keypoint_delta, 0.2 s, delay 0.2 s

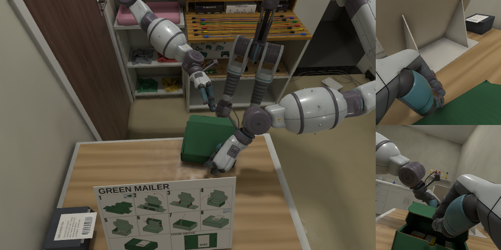R 104 655 593, 32 64 -69, -11 -70 -70, 0, tips 20 47 153, 27 63 155, 9 54 89. L 87 746 378, -39 91 15, 35 -1 94, 0, tips 20 -46 150, 29 -60 154, 9 -55 82. Base. Camera 818, 1 79 61, 100 -1 0

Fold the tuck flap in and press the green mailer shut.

R490492460503506509504507508t501504499i500503500m500500499 L500501499500500500500501500t501493497i500507497m500500497 B500500500
